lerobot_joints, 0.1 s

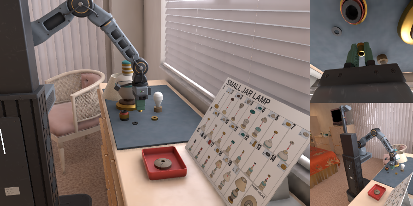R joints 88 49 95 0 36 -2, 81 -487 65, 0 0 -100, 100 8 0, 16. Torso joints 512. Base. Camera -1107 -350 498, 93 -16 -33, -17 -99 0
{"j1.pos": 87.5, "j2.pos": 49.3, "j3.pos": 94.9, "j4.pos": 0.2, "j5.pos": 35.6, "j6.pos": -2.2, "grip.pos": 17, "t1.pos": 512.2, "forward.pos": 0.0, "left.pos": 0.0, "turn_left.pos": 0.0}

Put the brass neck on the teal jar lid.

{"j1.pos": 88.0, "j2.pos": 42.6, "j3.pos": 95.9, "j4.pos": 0.3, "j5.pos": 41.6, "j6.pos": -4.4, "grip.pos": 13, "t1.pos": 512.2, "forward.pos": 0.0, "left.pos": 0.0, "turn_left.pos": 0.0}
